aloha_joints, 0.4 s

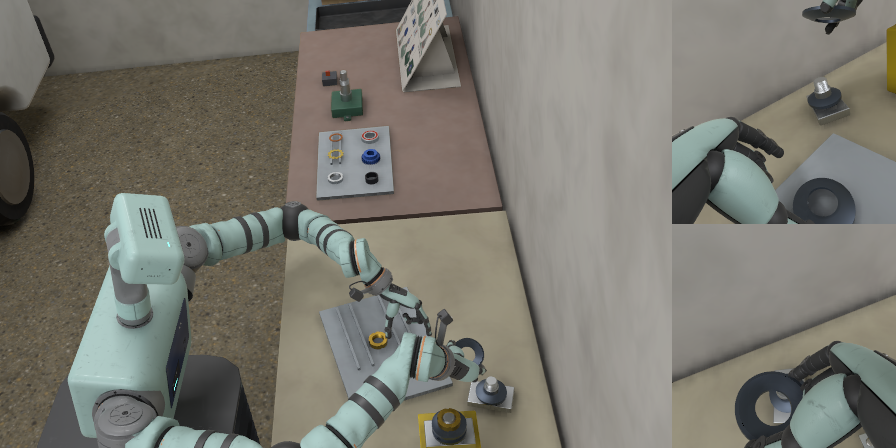R joints 95 39 -61 66 101 -71 125, 694 -15 161, 7 83 -55, 74 -41 -53, 36, tips 13 6 105, 13 71 105, 6 38 53. L joints 64 53 -39 108 77 -83 92, 581 118 77, 3 -40 -91, -100 -1 -3, 51, tips 13 4 104, 13 -83 105, 5 -36 62. Torso joints 196. Base. Camera 631 -979 1383, -11 74 -66, 99 5 -12
[1.114, 0.933, -0.683, 1.884, 1.349, -1.442, 1.601, 0.63, 0.013, 0.004, 0.104, 0.013, -0.083, 0.105, 0.005, -0.036, 0.062, 1.657, 0.688, -1.062, 1.155, 1.755, -1.232, 2.178, 0.44, 0.013, 0.006, 0.105, 0.013, 0.071, 0.105, 0.006, 0.038, 0.053, 0.196, 0.000, 0.000, 0.000]

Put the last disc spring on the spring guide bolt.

[1.114, 0.933, -0.682, 1.885, 1.348, -1.442, 1.602, 0.63, 0.013, 0.004, 0.104, 0.013, -0.083, 0.105, 0.005, -0.037, 0.062, 1.703, 0.594, -1.186, 1.097, 1.472, -1.211, 2.201, 0.25, 0.013, 0.017, 0.105, 0.013, 0.063, 0.105, 0.006, 0.038, 0.053, 0.196, 0.000, 0.000, 0.000]
